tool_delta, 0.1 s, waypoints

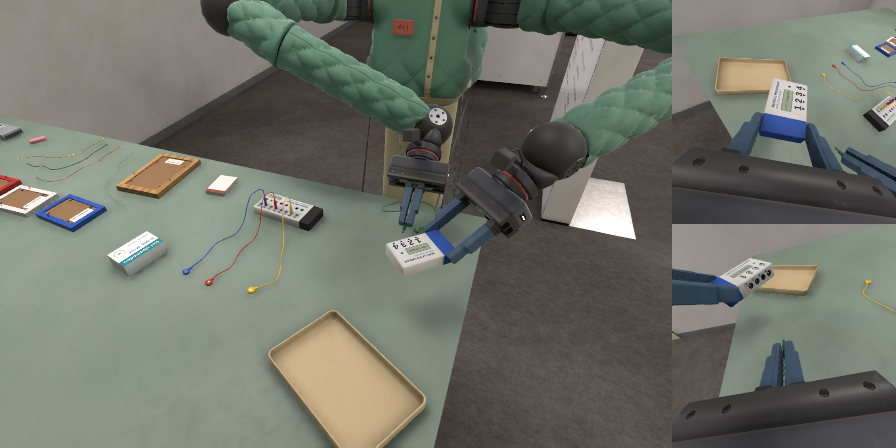R 118 471 600, -30 53 -79, -93 -1 35, 5. L 155 421 477, -76 58 -28, -34 0 94, 59. Camera 1352, -2 62 78, 100 3 0

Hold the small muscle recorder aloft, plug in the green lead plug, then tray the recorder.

R520510510517500489495 L500500501500500500486
